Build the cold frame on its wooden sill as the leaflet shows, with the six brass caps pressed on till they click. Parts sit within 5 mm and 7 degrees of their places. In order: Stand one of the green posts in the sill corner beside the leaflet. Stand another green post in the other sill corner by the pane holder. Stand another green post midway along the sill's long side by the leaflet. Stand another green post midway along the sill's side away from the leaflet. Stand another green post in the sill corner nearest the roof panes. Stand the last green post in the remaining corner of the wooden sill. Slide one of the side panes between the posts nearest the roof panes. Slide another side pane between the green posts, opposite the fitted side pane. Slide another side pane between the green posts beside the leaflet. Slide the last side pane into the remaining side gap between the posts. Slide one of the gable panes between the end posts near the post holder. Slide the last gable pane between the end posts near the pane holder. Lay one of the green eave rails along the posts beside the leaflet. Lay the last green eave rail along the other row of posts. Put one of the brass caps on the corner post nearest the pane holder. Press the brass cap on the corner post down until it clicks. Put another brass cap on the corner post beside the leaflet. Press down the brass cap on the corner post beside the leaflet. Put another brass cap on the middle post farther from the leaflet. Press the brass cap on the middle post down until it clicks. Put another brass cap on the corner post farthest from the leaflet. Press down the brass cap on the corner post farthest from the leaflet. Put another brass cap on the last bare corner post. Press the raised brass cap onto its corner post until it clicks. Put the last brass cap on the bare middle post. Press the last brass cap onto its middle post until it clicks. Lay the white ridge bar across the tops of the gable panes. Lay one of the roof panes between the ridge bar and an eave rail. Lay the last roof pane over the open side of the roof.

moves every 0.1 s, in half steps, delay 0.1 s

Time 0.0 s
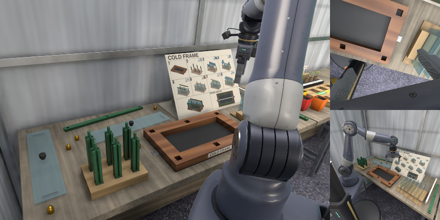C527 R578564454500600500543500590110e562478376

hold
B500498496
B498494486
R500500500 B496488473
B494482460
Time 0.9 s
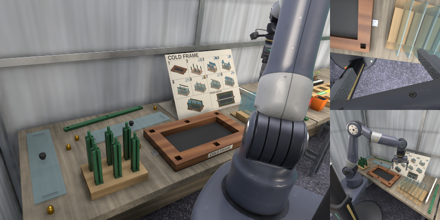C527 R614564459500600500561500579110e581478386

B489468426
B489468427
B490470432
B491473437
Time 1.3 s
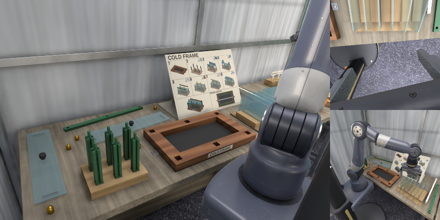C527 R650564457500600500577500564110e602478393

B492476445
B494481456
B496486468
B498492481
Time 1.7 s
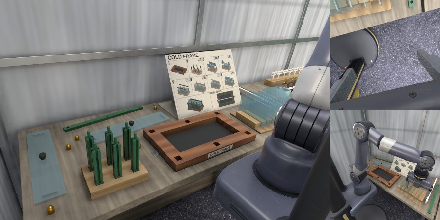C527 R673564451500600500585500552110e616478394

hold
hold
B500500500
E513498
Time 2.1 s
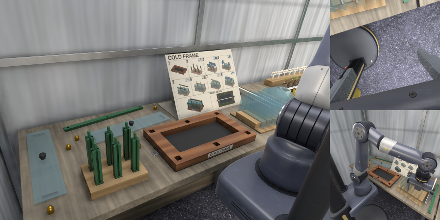C527 R674564450500600500586500551110e617478394

E540494
E575488
E605484
E623481
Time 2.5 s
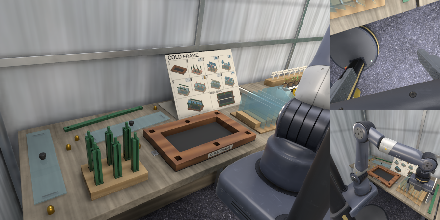C527 R674564450500600500586500551110e617478394

E626480
E612483
E583487
hold
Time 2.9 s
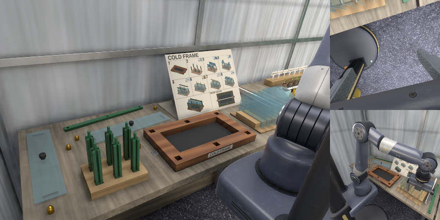C527 R674564450500600500586500551110e617478394

hold
hold
hold
hold
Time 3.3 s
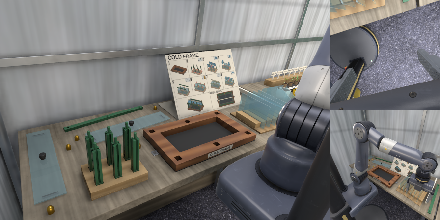C527 R674564450500600500586500551110e617478394

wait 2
R496484498500500500460
R488468496500500500460
R464454491500500500460
R439448482500500500460
R416460475500500500460
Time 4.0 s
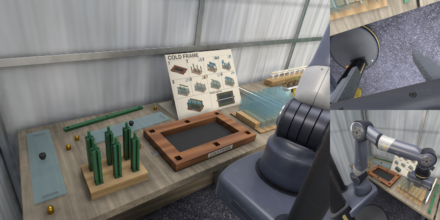C527 R669556449500600500586500551084e611475389

R401476470500500500460
R395490469500500500465
R395498469
R397504469
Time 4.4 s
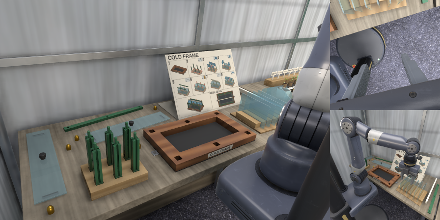C527 R648552442501600501586499551048e597472375

R395506469
R397508470
R396508471
R396506471
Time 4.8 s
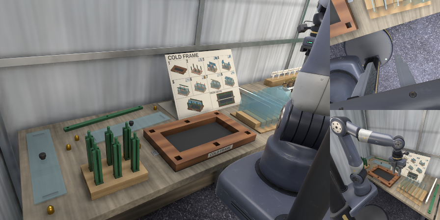C527 R625554436501600501586499551036e589473360

R397506470
R397506470
R397508472
R394508470
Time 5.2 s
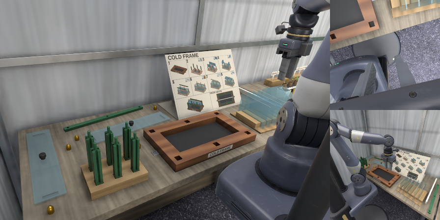C527 R602555429501600501586499551036e592475347

R394508470499502502500
R394506470
R394506470
R394506470
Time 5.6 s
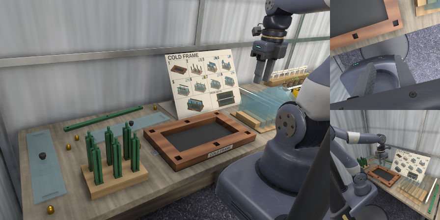C527 R579557423501600501586499550036e603476345

R395508473
R393508472
R395508473
R394506470
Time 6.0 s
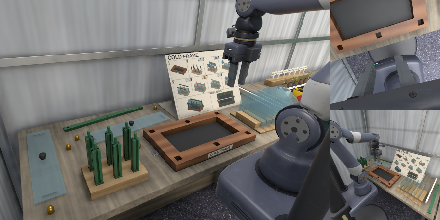C527 R557558416501600501586499550036e607474356

R394506470
R392508469
R393508472
R391508471
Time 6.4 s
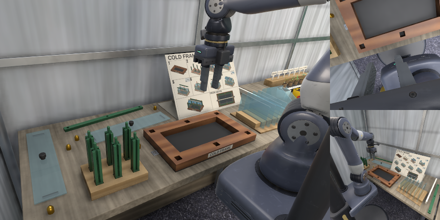C527 R534560409501600501586499550036e598472368

R394508470
R394508470
R396508471
R394512470
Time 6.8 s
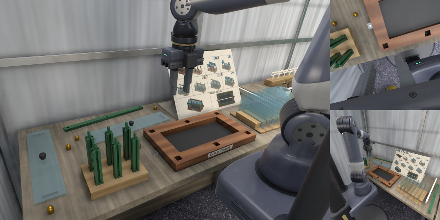C527 R511561403501600500586499550036e581473375

R396518471
R397528472
R405536474
R423548479
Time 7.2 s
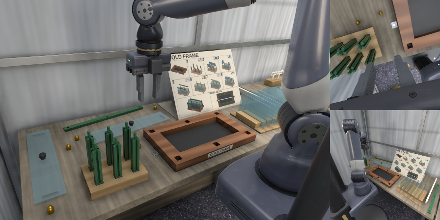C527 R488566397501600500586499550036e562478378

R446554486
R471548492
R488534496
R500518500
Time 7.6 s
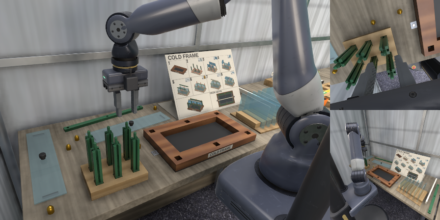C527 R478577394500600500586500550036e552482379

R502504501
hold
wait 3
R504498502
hold
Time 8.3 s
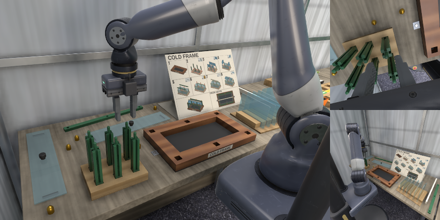C527 R478578394500600500586500550036e552482379

hold
R503498499
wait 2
R502512505502502501500
R502528510
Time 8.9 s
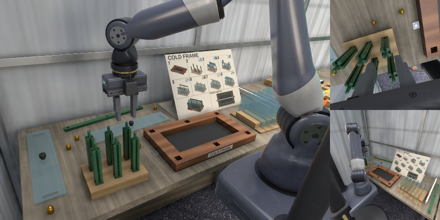C527 R478579394500600501587500550036e552482379

R503550508
R503568504
R504570502
R504558502
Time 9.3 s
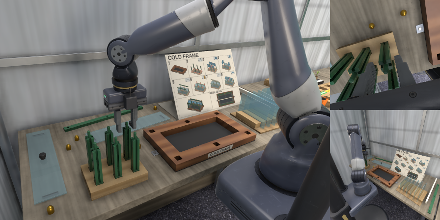C527 R478592395500600501587500550036e546486380

R502542501
R503530499
R503512499
hold
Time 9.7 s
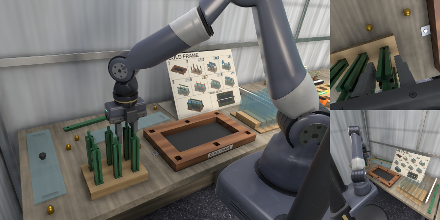C527 R478599395500600501587500550036e543488381

R502498501
R502498501500500500464
R502500501
hold
hold
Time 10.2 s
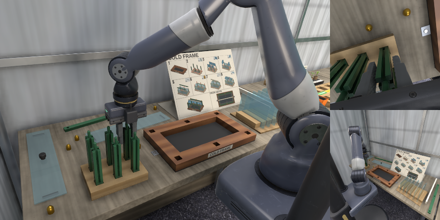C527 R478599395500600501587500550021e543488381

hold
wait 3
R503488499
R503474499
R502458501
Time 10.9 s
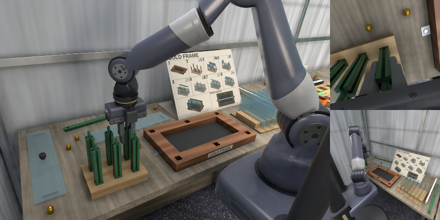C527 R478598395500600501587500550020e544487381

R505450503
R526456520
R546470542
R565480558
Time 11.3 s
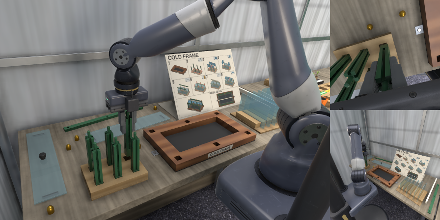C527 R482589398500600501587500550020e551483381

R575488568
R580494572
R582496573500500500500
R579496570
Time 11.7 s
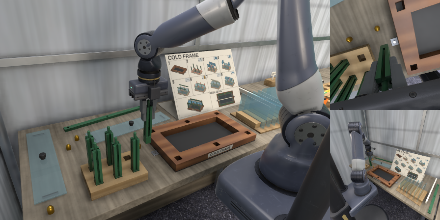C527 R498587413499600501587500550020e562479385

R580496572
R582498573
R580498572
R582498573
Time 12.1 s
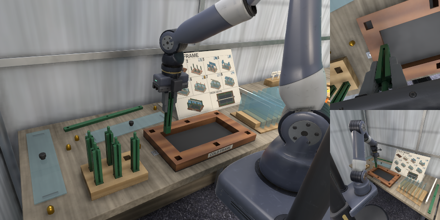C527 R515586429499600500587501550020e571477389

R580498572
R579498570
R580498572501498498500
R580498572
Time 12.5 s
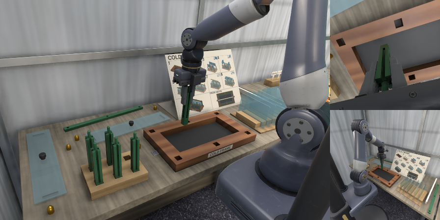C527 R532586444499600500587501550020e576477393

R582498573
R578498571
R578500571
R580502572
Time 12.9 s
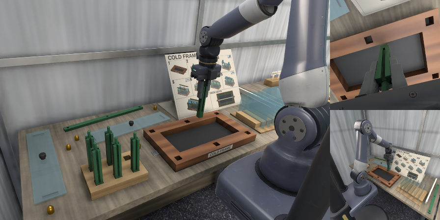C527 R550586460500600501586500550020e580478400

R576504570
R568506564
R559510552
R540514536
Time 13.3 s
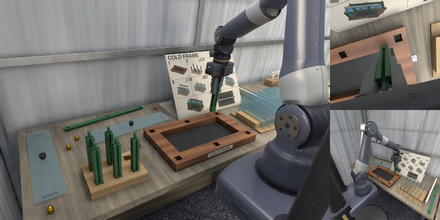C527 R566587474500600500586500550020e584481408

R523514521
R511508510
hold
hold
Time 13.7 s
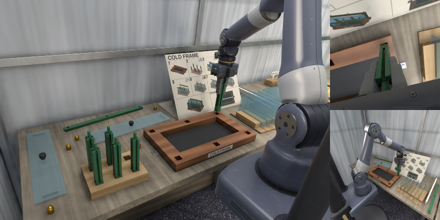C527 R570590479500600501586499550020e585482411

R499498497
hold
hold
hold
R500498496
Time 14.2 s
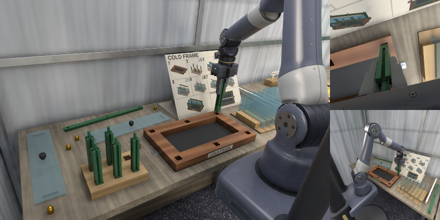C527 R570590478500600501586499550020e585482411

hold
hold
R500500500
hold
R500502500
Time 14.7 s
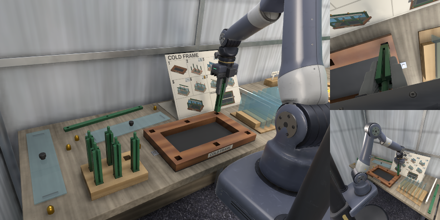C527 R570590478500600501586499550020e585482411

R500510500
R502516501
R502518501
R501520498
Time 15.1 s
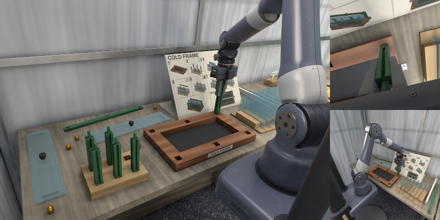C527 R570593478500600501586499550020e584483413

R501528498
R500530500
R500524500
R500514500
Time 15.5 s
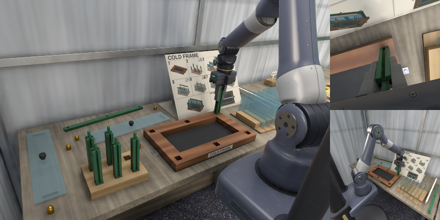C527 R570599478500600501586499550020e583485416

hold
hold
R500502500501500503516
hold
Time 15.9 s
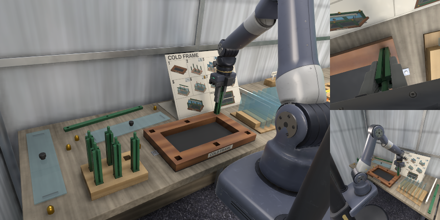C527 R570600478500600501586500550020e583485417

hold
R501498498
hold
R503488499
